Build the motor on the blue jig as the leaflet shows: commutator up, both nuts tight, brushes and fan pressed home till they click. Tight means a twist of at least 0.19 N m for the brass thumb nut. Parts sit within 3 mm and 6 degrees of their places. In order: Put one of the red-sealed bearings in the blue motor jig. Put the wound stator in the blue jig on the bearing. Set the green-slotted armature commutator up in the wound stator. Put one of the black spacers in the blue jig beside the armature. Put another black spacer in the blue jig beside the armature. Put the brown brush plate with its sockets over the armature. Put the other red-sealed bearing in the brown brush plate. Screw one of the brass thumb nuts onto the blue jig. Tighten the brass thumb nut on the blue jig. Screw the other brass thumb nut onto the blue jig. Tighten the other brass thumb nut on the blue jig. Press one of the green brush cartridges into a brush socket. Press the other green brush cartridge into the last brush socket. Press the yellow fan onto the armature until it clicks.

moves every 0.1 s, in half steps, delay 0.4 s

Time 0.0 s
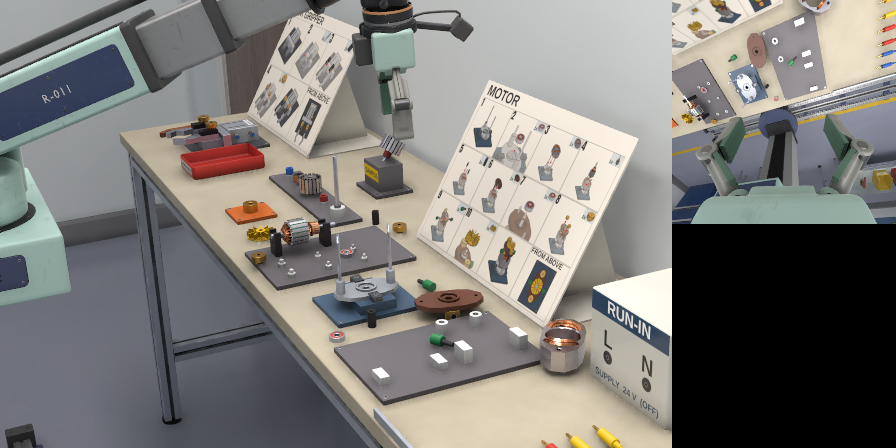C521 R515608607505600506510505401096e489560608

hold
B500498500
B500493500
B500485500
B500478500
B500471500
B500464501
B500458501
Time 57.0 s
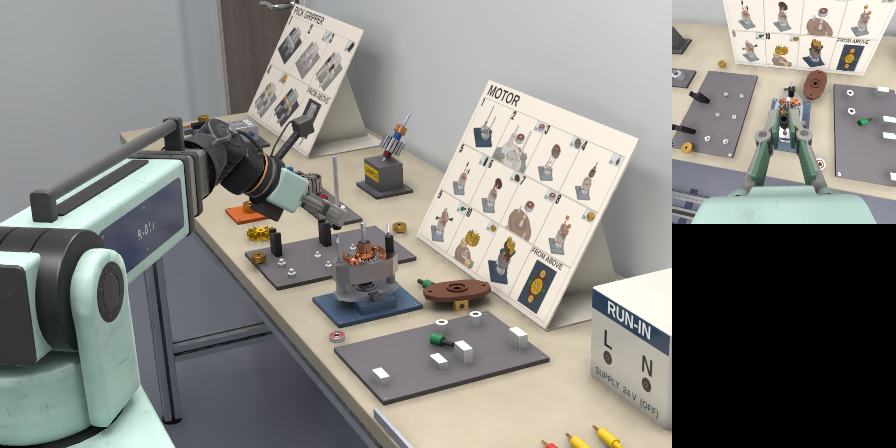C521 R491650641568559543554500416012e446615592

R500514500
R500514500
R500516500
R500524500
R500536500
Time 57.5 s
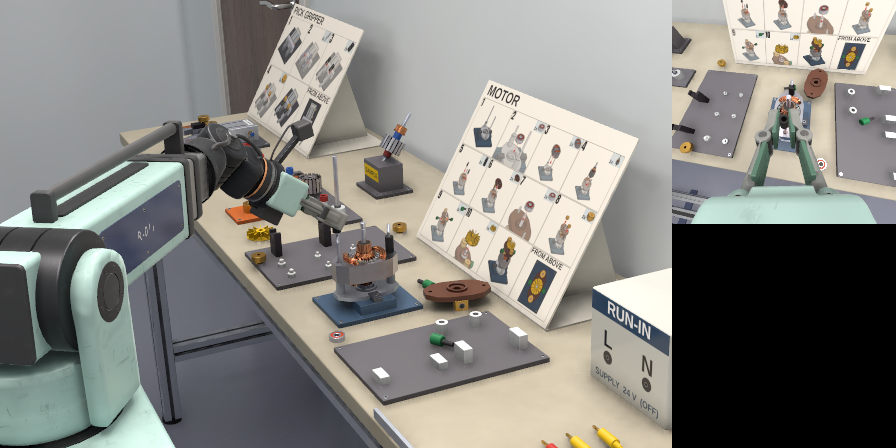C521 R491652641568559544554500416012e446616592

R500546500
R500550500
R500544500
R500534500500500500500
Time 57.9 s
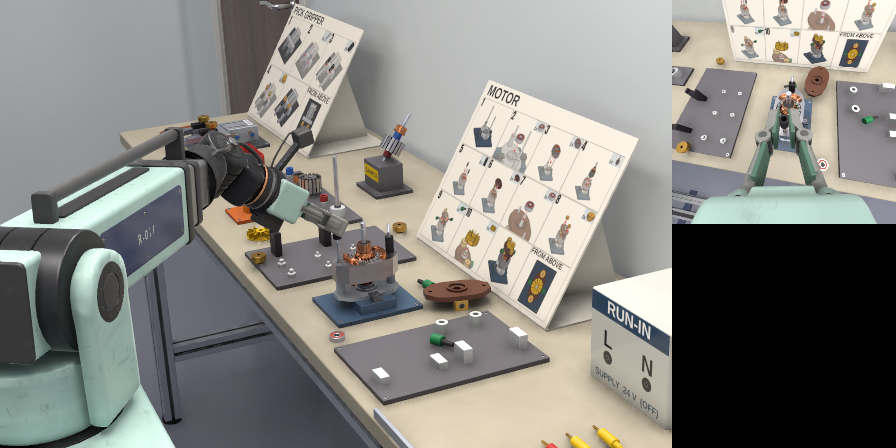C521 R491655641568558544554501416012e446618592

R500522500
hold
hold
hold
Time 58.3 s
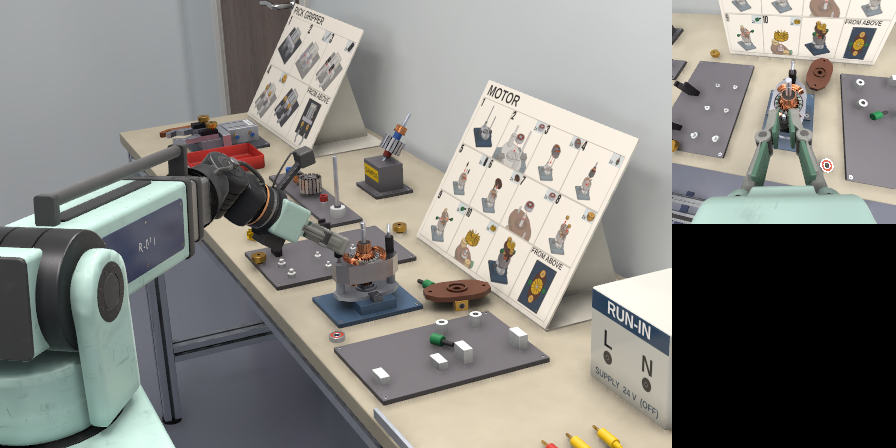C521 R491662641568558544554501416012e446624592

R500502500500500500540
R500502500500500500540
R500502500500500500540
R500500500500500500540
R500500500500500500540
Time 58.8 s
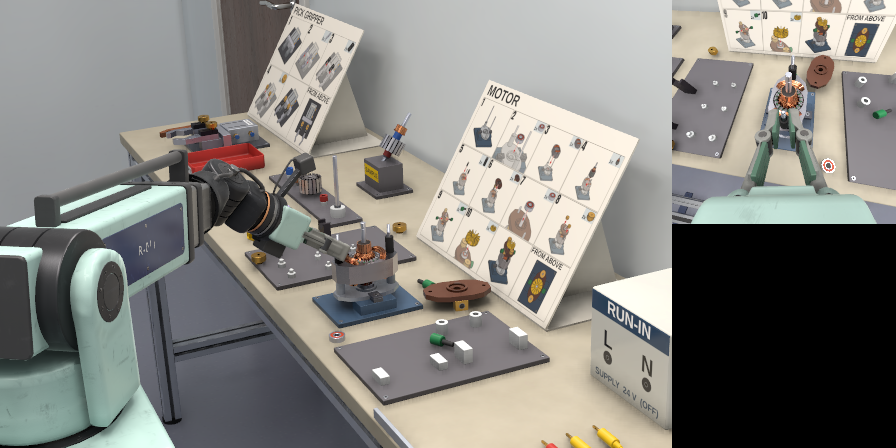C521 R491664641568558544554500416012e446626592

R500500500500500500521
hold
hold
R498496500
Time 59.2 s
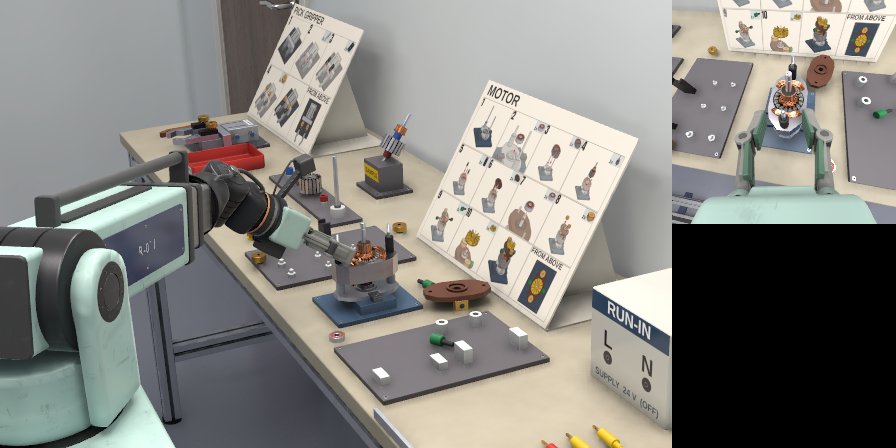C521 R491664641569558544554500416055e446627592

R494480497
R491460493
R501442494499504504500
R520434497495506511500
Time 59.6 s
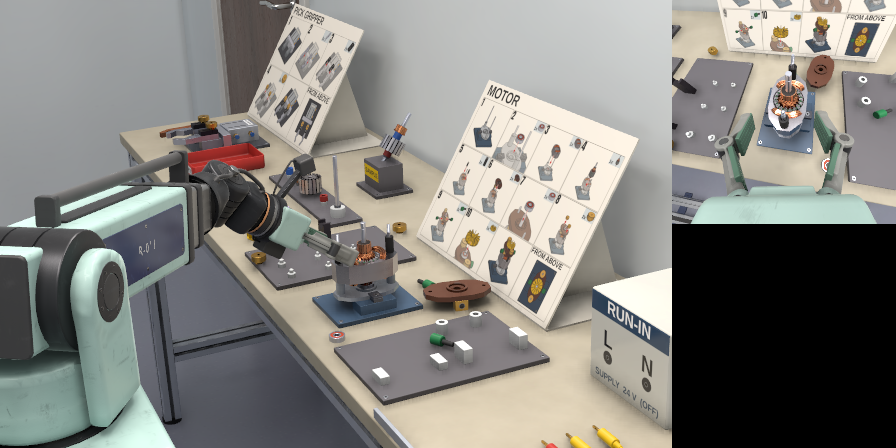C521 R491664641569558544554500416076e446627592

R553438503494512517500
R581450506491516523500
R608466508490520530500
R622480509486522534500
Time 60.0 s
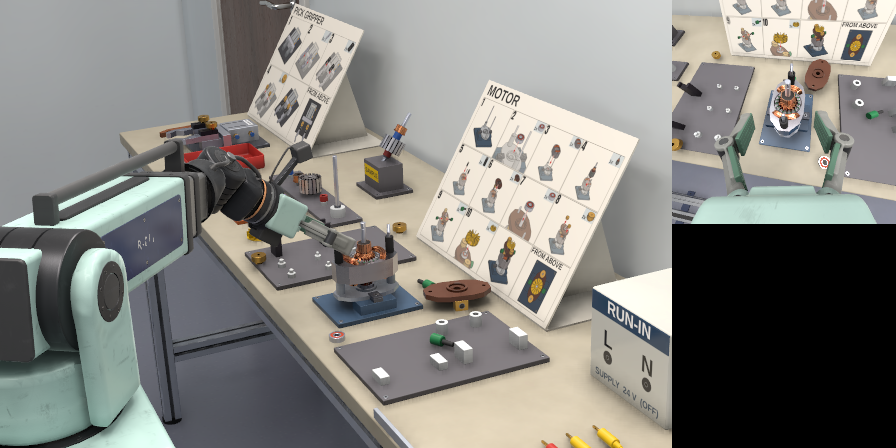C521 R490658640568559543553501415076e445622592

R626494510484524536500
R622504509484526536500
R610516508486524536500
R600528507488524534500
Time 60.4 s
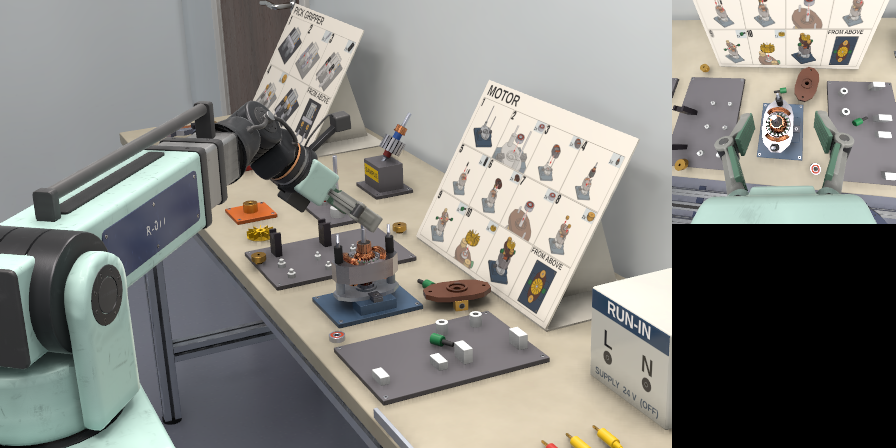C521 R503650641563570534545503411076e456611597

R585548505488522532500
R575566505488522530500
R557586503487520528500
R541598503489518526500
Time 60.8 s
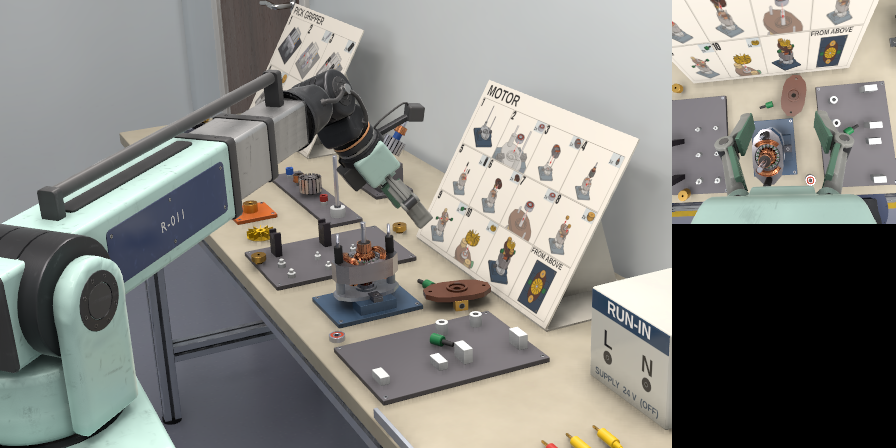C521 R522651643551583520532503405076e479604608

R524592501493514521500
R512574500494510515500
R506548499
R502526500
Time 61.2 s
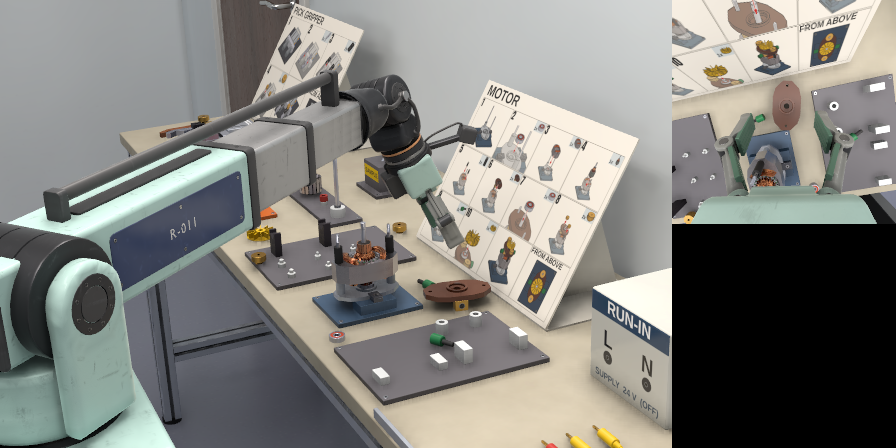C521 R534662644538592509520501402076e497608616

hold
hold
hold
hold
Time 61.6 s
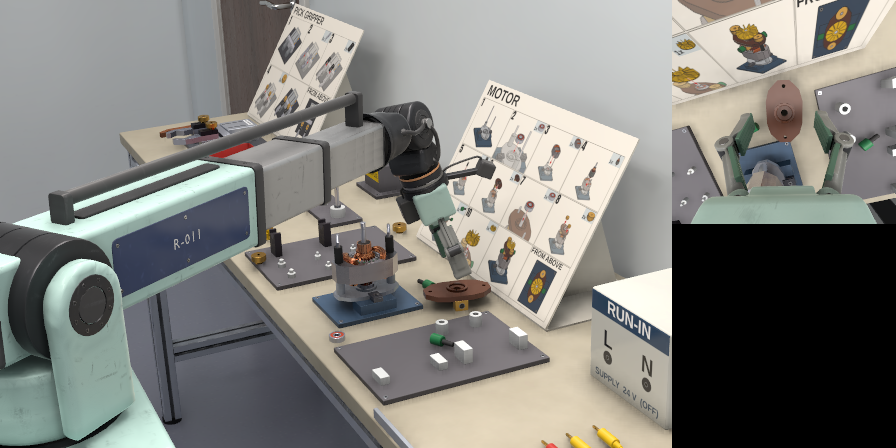C521 R536673644531595504515500401076e504617620

hold
R502518500500500502500
R502536500
R504548499
R504546501
R504540501
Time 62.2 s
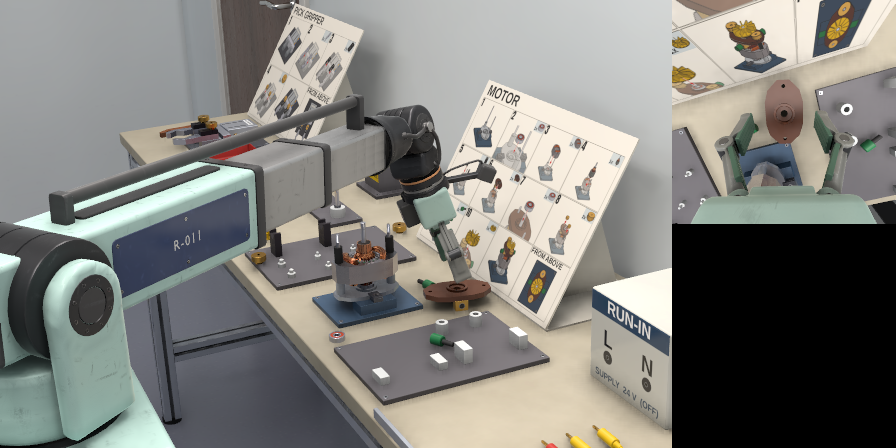C521 R536674644531595504515499401076e505618620

R502534502
R502522500
hold
hold
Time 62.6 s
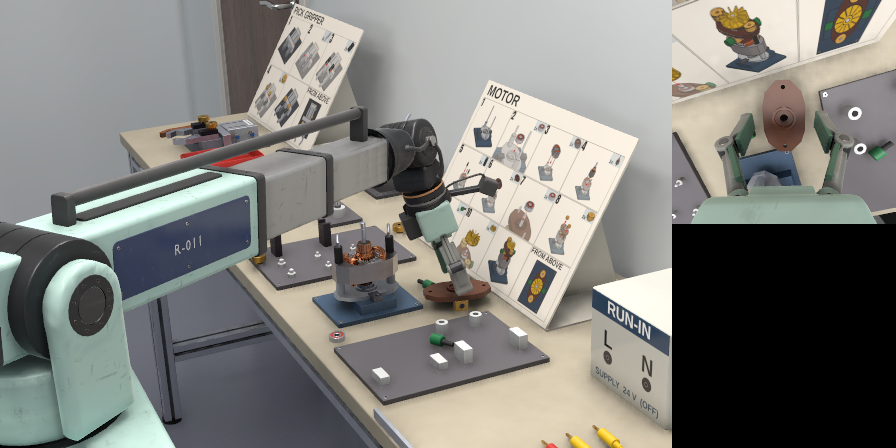C521 R536680644530595504515500401076e506623620

hold
hold
R500500500502500500460
R500500500502500500460
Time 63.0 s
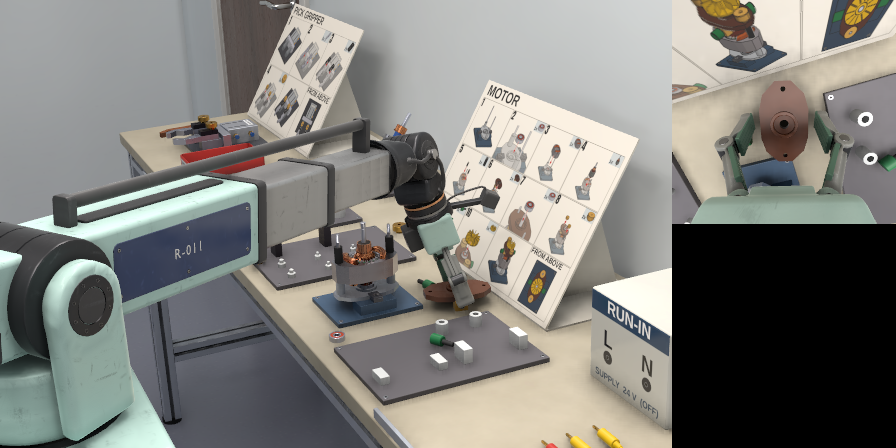C521 R537684644530595504515500401076e506627621

R500500500500502500460
R500500500500502500460
R500498502500500500490
R500482502500500500490
R500460500500498500490
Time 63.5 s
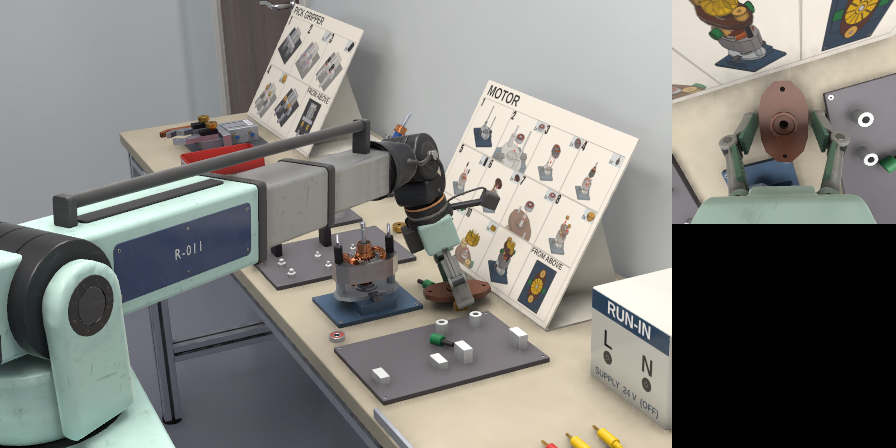C521 R537684644530595505515500401061e506627620

R500428500500496500500
R500402500500494500500
R498380500500492500500
R496370501500488500500
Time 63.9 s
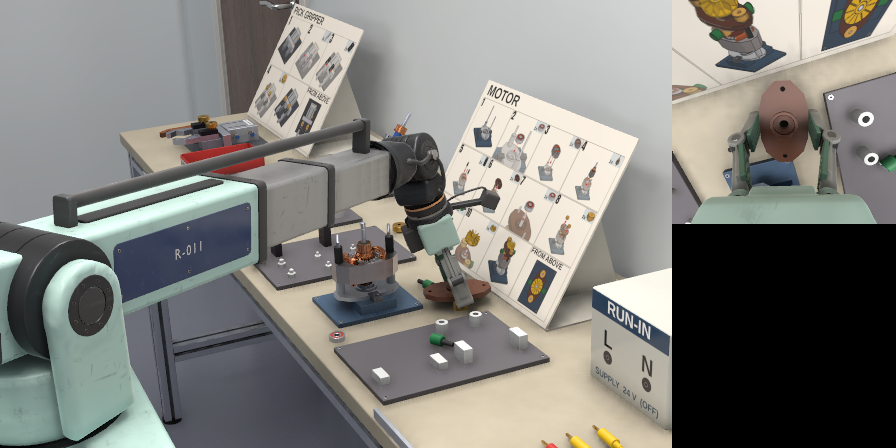C521 R537684644530595505514500401058e506627620

R488374500500488500500
R478386501500488500500
R462402503500488500500
R448416505500488500500
